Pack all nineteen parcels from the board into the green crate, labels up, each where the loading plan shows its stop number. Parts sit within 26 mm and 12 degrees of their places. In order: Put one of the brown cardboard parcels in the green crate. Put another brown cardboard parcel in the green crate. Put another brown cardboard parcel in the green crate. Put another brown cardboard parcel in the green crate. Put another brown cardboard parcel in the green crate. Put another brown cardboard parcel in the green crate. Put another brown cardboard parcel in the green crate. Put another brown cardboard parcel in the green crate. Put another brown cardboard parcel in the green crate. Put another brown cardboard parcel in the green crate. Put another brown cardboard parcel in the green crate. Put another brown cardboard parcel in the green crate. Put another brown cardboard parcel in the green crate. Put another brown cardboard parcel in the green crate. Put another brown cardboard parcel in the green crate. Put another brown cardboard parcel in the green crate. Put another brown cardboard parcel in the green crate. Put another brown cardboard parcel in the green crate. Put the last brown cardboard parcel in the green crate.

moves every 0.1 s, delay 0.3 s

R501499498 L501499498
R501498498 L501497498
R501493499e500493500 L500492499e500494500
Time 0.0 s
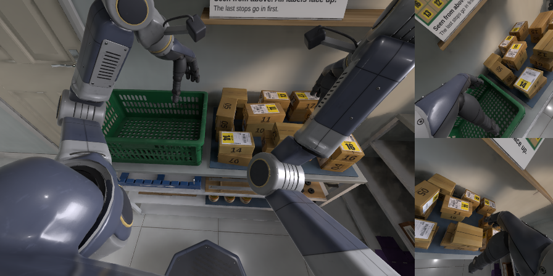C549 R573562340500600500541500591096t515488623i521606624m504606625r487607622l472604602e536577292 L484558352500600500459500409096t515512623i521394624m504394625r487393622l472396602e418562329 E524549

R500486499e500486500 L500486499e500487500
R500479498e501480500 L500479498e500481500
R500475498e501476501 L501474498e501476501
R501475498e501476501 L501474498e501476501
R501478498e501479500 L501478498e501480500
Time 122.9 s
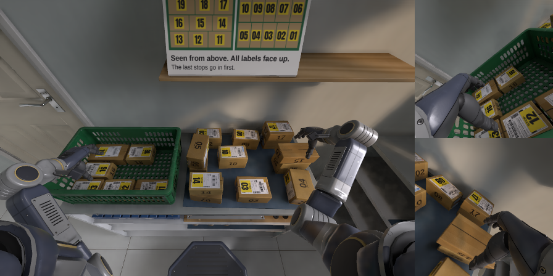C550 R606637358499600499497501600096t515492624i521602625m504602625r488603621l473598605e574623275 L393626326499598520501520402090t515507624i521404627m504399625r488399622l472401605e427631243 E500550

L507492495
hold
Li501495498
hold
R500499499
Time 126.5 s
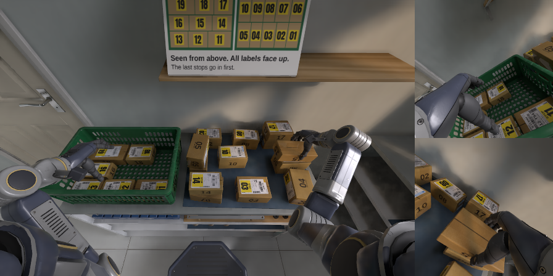C550 R599640357487599500497499600080t516498625i521593626m504593626r488593622l473590609e571624274 L413615323517596523502523403096t515512623i521395625m504395625r487393622l473399604e429631245 E500550

R469483493499500520500 L538499509498503481500
R469484493499500520500t498525500l500499500 L537499509498502482500
R469485494500500519500 L537499509498502482500
R470485494500500519500 L537500509498502482500
R469485494500500520500l499501500 L538500509499502482500
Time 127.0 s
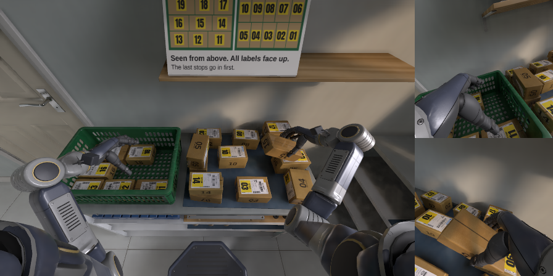C550 R581631354452588499498500600080t515498625i521593626m504593626r488593622l473590609e568625274 L436615329549585517505517402096t515512623i521395624m504395625r487393622l473399604e432632245 E500550

R469485494500501520500 L538500509499502482500
R469485494499500519500t501525501 L538500508498502482500
R469485494499500519500t502525501l500499500 L538500508498502482500
R469485494500500520500 L538500509498502482500
R468486493500500520500 L538501509498502482500
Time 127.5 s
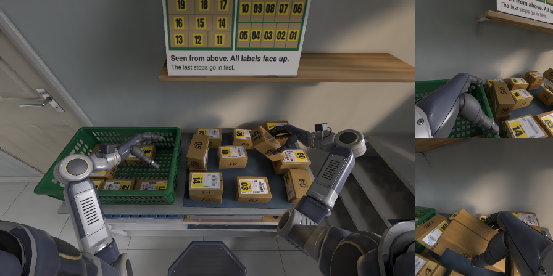C550 R562622351424565500499499600080t513498625i521593626m504593626r488594622l472591609e562628270 L457614334575565512506511401096t515512623i521395624m504395625r487393622l473399604e439633244 E500550

R468486493500501519500 L538501509498502482500
R467487494499501519500 L539500509498502482500
R467487494500500519500 L539500509498501482500
R467490494500500520500 L539501509498501482500
R469495494500500519500 L538501509498502482500
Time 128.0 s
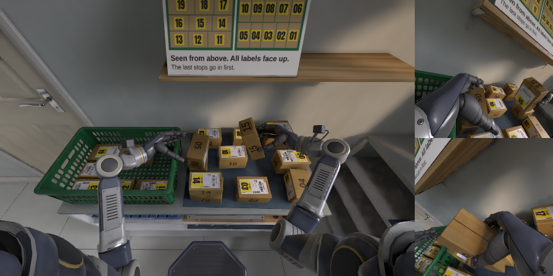C550 R545614348406534500500500600080t514498625i521593626m504593626r488594622l472590609e555631262 L479613339593536505504505400096t515512623i521395624m504395625r487393622l473399604e443633242 E500550

R475505494499500515500 L534501507499502484500
R482512496500501510500 L527500506499501487500
R490510497500501506500 L515500503499500493500
R497503498500500502500t503525501 L505500500500499498500
hold
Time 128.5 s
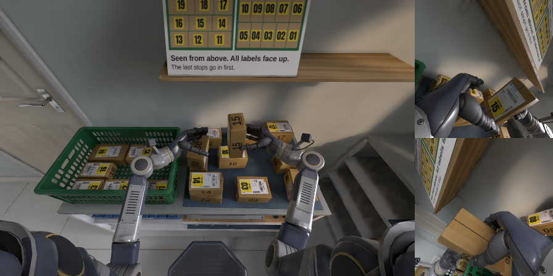C550 R529611346400503500500501600080t514498625i521593626m504593626r488594622l472590609e551633250 L500613344600505501501500400096t515512623i521395624m504395625r487393622l473399604e442633243 E500550

L499499499
hold
hold
R499499499
R498499499
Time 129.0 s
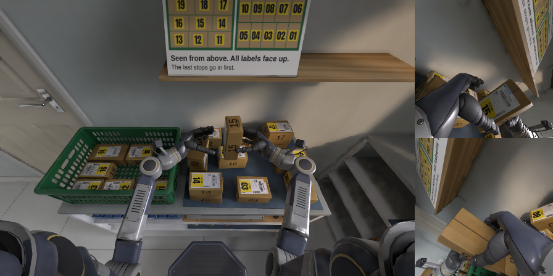C550 R527613345400500500500501600080t516498625i521593626m504593626r488593622l472590609e551633249 L502613345600501501501500400096t515512623i521395624m504395625r487393622l473399604e442633243 E500550

hold
Rt500525500i499486500
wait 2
L512499499499501499500
L525499499498501498500
L529499499499500498500
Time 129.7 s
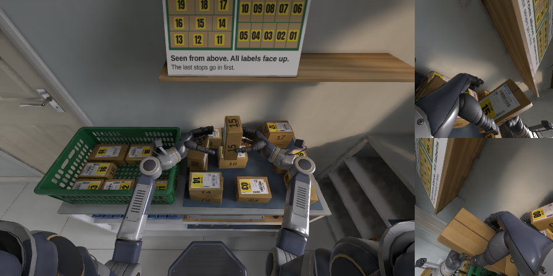C550 R527613345400500500500500600080t515498625i520593626m504593626r488593622l472590609e551633249 L502613345600501501501500400096t515512623i521395624m504395625r487393622l473399604e442633243 E500550

L526499498e491499509
L515499498
hold
L500500499
Lt500497501i500504501m500504500r500504500l499505502
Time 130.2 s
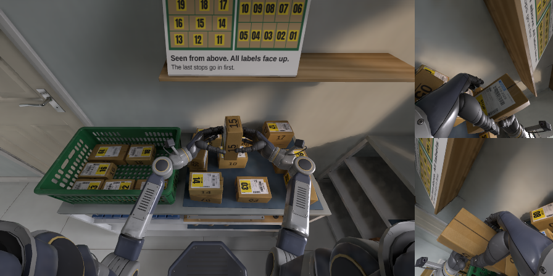C550 R527613345400500500500501600080t515498625i520593626m504593626r488593622l472590609e550633249 L514612345600499500500498400096t515512623i521395624m504395625r487393622l473399604e438633247 E500550

R500499499 Lt500496501i500505501m500505500r500505500
Li500506501m500505500r500505500l500506503
Lt500494501i500505500m500505500r500505500l500506502
Lt500494500i500504500m500505500r500505500l500506501
Li500504500m500505500r500505500
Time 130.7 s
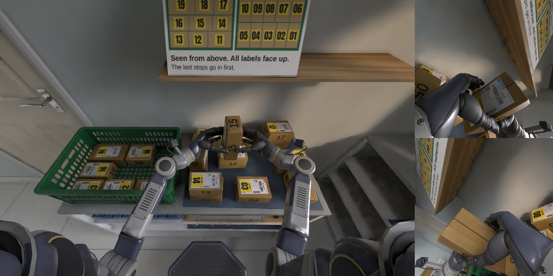C550 R527613345400500500500501600080t515498625i520593626m504593626r488593622l472590609e551633249 L515613345600499501501498400093t515508624i521400626m504399625r488398622l473407608e438633247 E500550

Lt500501500i500504500m500505500r500505500l500505500
Li500504500m500505500r500505500l500505500
Li500499500m500505500r500505500l500505500
Lt500499500i500499500m501500500r500505500l500502501
Lt500488502i500505501m500501500r500501500l500491500
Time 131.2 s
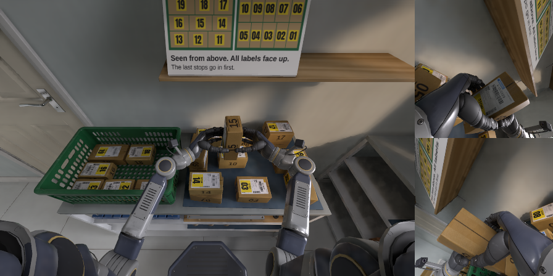C550 R527613345400500500500500600080t515498625i520593625m504593626r488593622l472590609e551633249 L515612345600499501501498400084t515506624i521407626m504406625r488406622l473417609e438633247 E500550

Lt501477502i500511501m500504500r500502500
Lt501471501i500514500m500508499r500504500
hold
hold
Lm500508500r500505500
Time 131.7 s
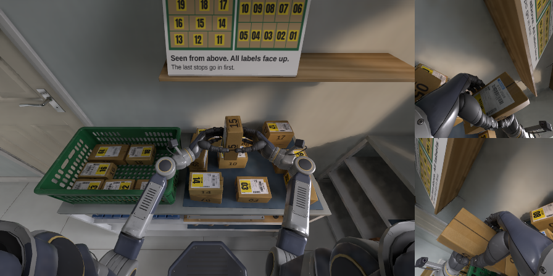C550 R527613345400500500500501600080t515498625i520593625m504593626r488593622l472590609e551633249 L515612345600499501500498400080t515502625i521408626m504407625r488407621l473411609e438633247 E500550

hold
Rt500519501i501490501m501494499r500497500 Lt500474501
Rt500506501i500497501m500498500r500499500
Rt500499500i500501500m500501500r500501500l500501500
Rt500498500i500502500m500502500r500502500
Rt500497500i500503500m500503500r500503500l500502499
Rt500496500i500504500m500504500r500504500l500504498
Rt500493499i500507500m500509500r500508500l500512494
Rt500496499i501507499r500507500l500512495
Rr500506500
Rl500502499
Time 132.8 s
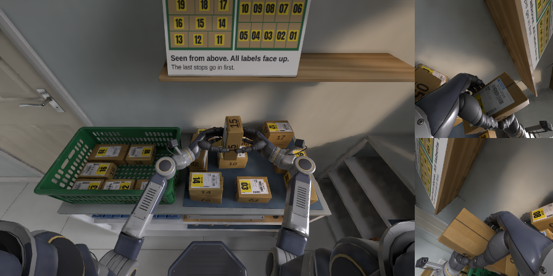C550 R527613345400500500500500600090t515493624i520598626m503598626r488598622l472594607e551633249 L515613345600499501501498400080t515502625i521408625m504407625r487407621l473411609e438633247 E500550

hold
hold
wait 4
R512499499 L489499499
R526499499 L478496498
R537499497501500497500 L473482495500500503500t500475501r501506501
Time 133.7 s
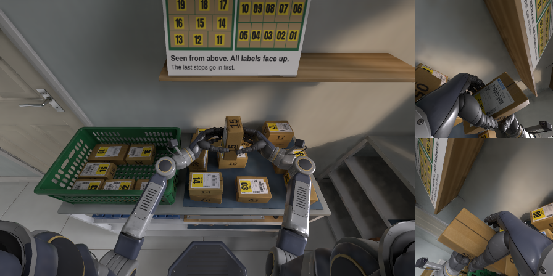C550 R527613345400500500500501600096t515490624i521604625m503604625r487605622l472604603e551633249 L515613345600499501501498400080t515502625i521408625m504407625r487407621l473411609e438633247 E500550

R542499495501500493500 L473470490500501507500
R536498492501501488500 L466475483500501512500
R527498490502502484500 L459487477500500516500
R521498489503502482500 L454494474500500518500r500504500
R520497488503502481500 L453496474500501519500
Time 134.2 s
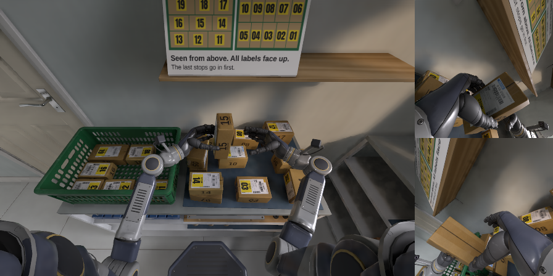C550 R544613344400507501501500600096t515490624i521604625m503604625r487605622l472604603e553632256 L503605342600506500500498400080t515502625i521408625m504407625r488407622l473411609e440633244 E500550

R520498489502502481500 L454500478500501519500
R520498489502502482500 L455505484501502519500
R520498489503502482500 L455513493501502519500
R520499489503502481500 L455520501500501519500e473496510
R520499489502502481500 L455524507500501519500
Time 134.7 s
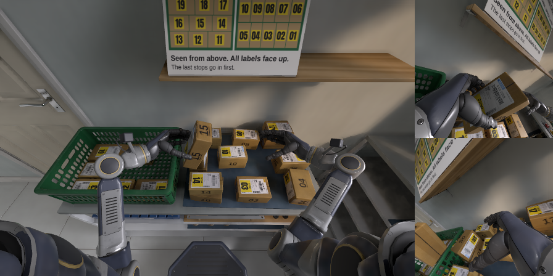C550 R556613339408540506504495600096t515490624i521604625m503604625r487605622l472604603e557631260 L478605331592540501502498400080t514502625i521408625m504407625r487407621l473411609e440633244 E500550

R519498489502502482500 L455526509500501519500
R519499488502502482500 L457526509500501519500
R519499488502502482500 L457526509500500519500
R520499489503502482500 L457526509500500519500
R519499489503501481500 L457527510500501518500
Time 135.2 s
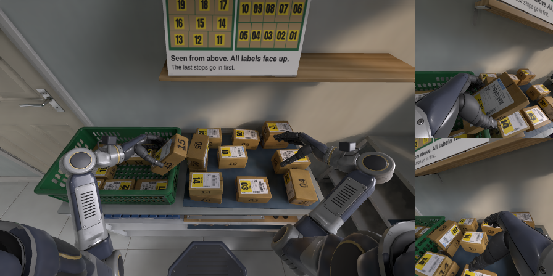C550 R568614334428568512505488599096t515490624i521604625m503604625r487605622l472604603e560631262 L453618333572569499501498400080t514502625i521408625m504407625r487407621l473411609e428631248 E500550

R519499489502502481500 L458527510500501518500
R519500489502502482500 L458527509501500519500e487495500
R519501488502502482500 L458527509501500519500
R519500488502502482500 L458527509500500519500
R519500489503502482500 L458527509500500519500
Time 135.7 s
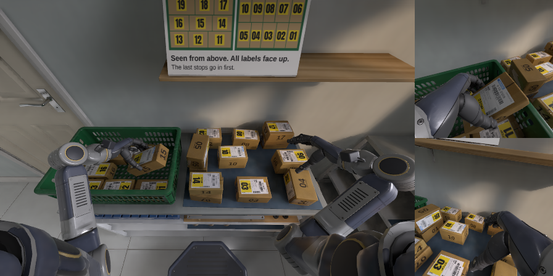C550 R580615328456588518504482598096t515490624i521604625m503604625r487605622l472604603e562630262 L429634339544590498500498400080t514502625i521408625m504407625r487407621l473411609e420628249 E500550

R519501489503502482500 L460526509501500518500
R518501489502502483500 L467521508501500515500
R516501491502502485500 L475516505500500511500
R509501494501501491500 L487508502500500507500
R503500497
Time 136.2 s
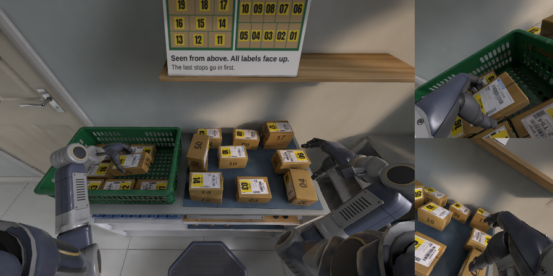C550 R591616323489596524501476597096t515490624i521604625m503604625r487605622l472604603e560631258 L405650344512599499500499400080t514502625i521408625m504407625r487407622l473411609e417627250 E500550

hold
hold
hold
hold
hold
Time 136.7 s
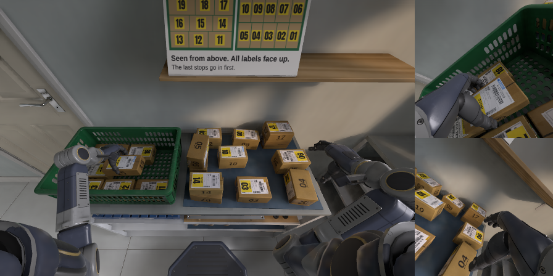C550 R595616321500597525499475597096t515490624i521604625m503604625r487605622l472604603e559632256 L399653345503600498500498400080t515502625i521408625m504407625r487407622l473411609e416627250 E500550

R501500499 L501499499
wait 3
L502508500501500502500
L503519500501500505500
L502526500
L501526500e506502496
L500522499t501476501i499514501r501505500e503501497
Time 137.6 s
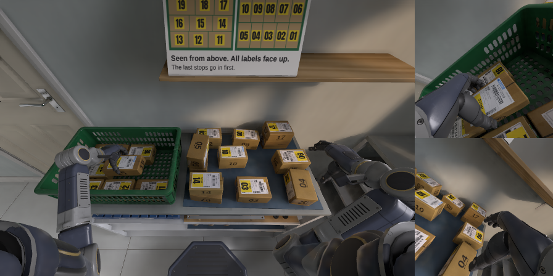C550 R595616321500597525500475597096t515490624i521604625m503604625r487605622l472604603e559632256 L400656345501600499500499400080t515502625i521408625m504407625r487407622l473411609e419628249 E500550

L500515498
L501507499500500500500
hold
hold
L500500499
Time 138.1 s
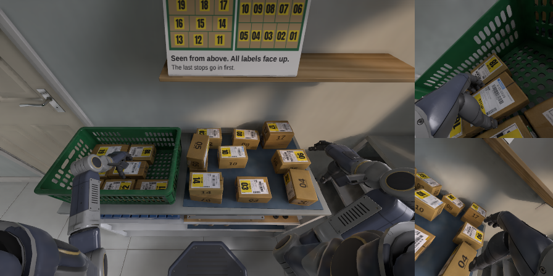C550 R595616321500597525500475597096t515490624i521604625m503604625r487605622l472604603e559632256 L400668346499600499500499400080t515503625i521408626m504408625r488408621l473411609e422629248 E500550

R500500499 L500501499t500482501i500510500m500506500r500504500
Lt500494501i500503500m500502500r500501500l500499500
Lt500501500i500499500m500499500r500499500
Lt500502500i500498500m500498500r500497500l500498499
Lt500503500i500497500m500497500r500497500l500497499
hold
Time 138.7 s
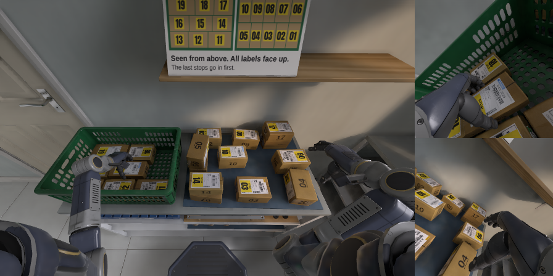C550 R595616321499597525500475597096t515490624i521604625m503604625r487605622l472604603e559632256 L400668346499600499500499400082t515504625i521407626m504407625r488407621l473410609e421629248 E500550

hold
Lt500503499i500497500m500498500r500499500
Lm500497500
Lt500503499
Li500496500
hold
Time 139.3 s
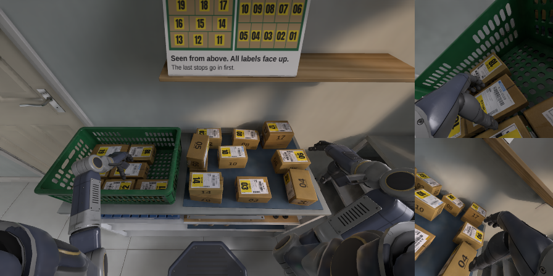C550 R595616321499597525500475597096t515490624i521604625m503604625r487605622l472604603e559632256 L400668346499600499500499400085t515505625i521406626m504405625r488404621l473407608e421629248 E500550

Lm500497500
R500500501t500498500i500502500m501502500r500502500l500501499 L500498499i500496499
R500503511499500500500t500493497i500507497m501507497r500507497l500506496 L500489498
R500507522498500500500i500506497m500507497 L500477496501500500500
R500510534497500500500i500506497l499506496 L501465487504500500500t500498501i500498499m500497500r500495500l500495498
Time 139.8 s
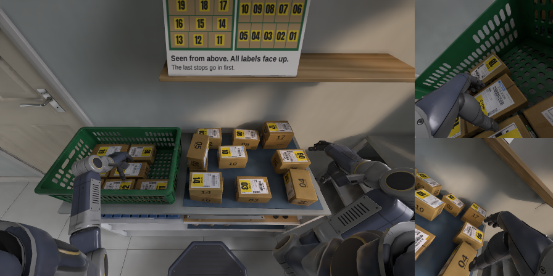C550 R595616322499597525500475597096t515490623i521604625m504604625r487605622l472604603e559632257 L400668346499600499500499400088t515507624i521405627m504404625r488404621l473407608e422629248 E500550

R501512543496499499500i500507497 L502457478506500500500m500498500l499493497
R501514548496499499500 L503453474507500500500t500499500r500497500
R501515549496500500500 L503452473507500500500i500499500
R500515549496500500500i500502499 L503453473507500499500e508502492
R500514550496499499500i500501499 L502454473507500499500e502501493
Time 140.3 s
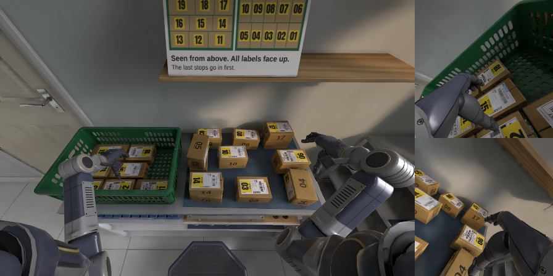C550 R595622338500598519498481598096t515483621i521610623m504612623r487612619l472609599e563629265 L401651339499600506500506400091t515506625i521401625m504400625r488399621l472402606e427631244 E500550

R500514550496499499500t500499499 L502454473507500499500l500499500
R501514549497500500500 L503455475507500499500
R501514549497500500500i500504498 L502462479505500500500
R501514549496500499500 L501472484504500500500
R500514549496499499500 L501485491
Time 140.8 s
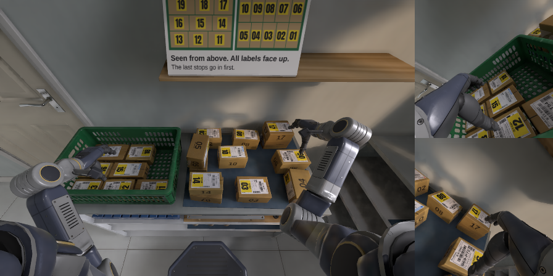C550 R595630365499600509497491600096t515483620i521609623m504612623r487612619l472609599e568622280 L402626326499598520501520402092t515506624i521400625m504400625r488399621l472401605e430631241 E500550

R500514547497499500500 L501495496
R500511539498500500500
R501508528499500499500
R500503515500500499500
R500500504
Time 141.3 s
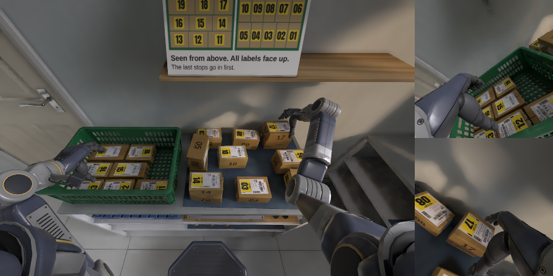C550 R596638391499600501496499600096t515483620i521609623m504612623r487612619l472609599e572607297 L403616321499597525501525403092t515506624i521400625m504400625r488399621l472401605e428631240 E500550

hold
hold
R500508499
R499518499501500501500
R499520499
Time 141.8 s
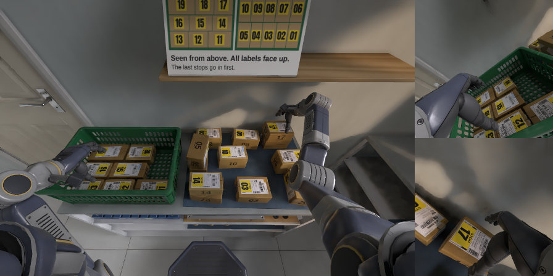C550 R596640397500600500496500600096t515483620i521610623m504612623r487612619l472609599e573603300 L403616320499597525501525403092t515506624i521400625m504400625r488399621l472401605e427631240 E500550

R500515498
R500507498
hold
hold
R500499499t500503502i500492503m500495502r500496502l500493504
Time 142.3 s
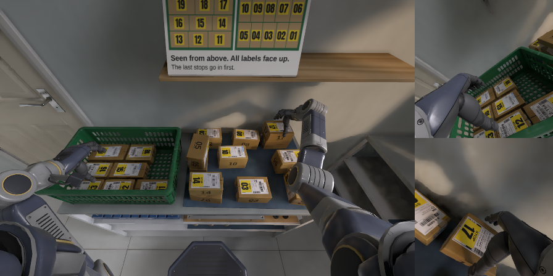C550 R596648397499600500496500600096t515483620i521610623m504612623r487612619l472609599e572605299 L403616320499597525501525403092t515506624i521400625m504400625r488399621l472401605e427631240 E500550

Rt500505503m500495503r500495503l500493505
Rm500495502
Rt500501500i500501500m500495501r500495501l500496502
Rm500495501r500494500l500501500
Rm500494500
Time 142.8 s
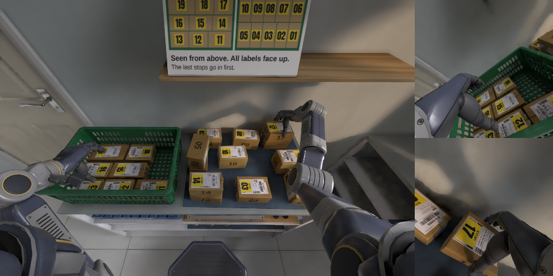C550 R596648397499600501496499600096t515483621i521605625m504607625r487608621l472601604e572605299 L403616320499597525501525403092t515506624i521400625m504400625r488399621l472401605e427631240 E500550

Rm500495500r500495500l500499501
Rt500506502i500498501m501500500r500497500l500499501
Rt500517504i500493502m500499500
Rt500527505i500488503m500495501r500496501
Rt500529505i500487503m500493501r500495501
Rt500527504
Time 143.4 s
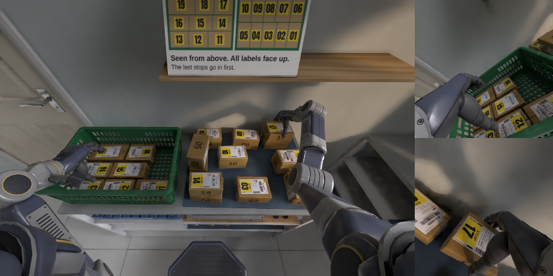C550 R596648397499600501496499600096t515484621i521605624m504602625r487601621l472599605e572605299 L403616320499597525501525403092t515506624i521400625m504400625r488399621l472401605e427631240 E500550

hold
hold
R494492498
R486484495
R470480490
R456481486
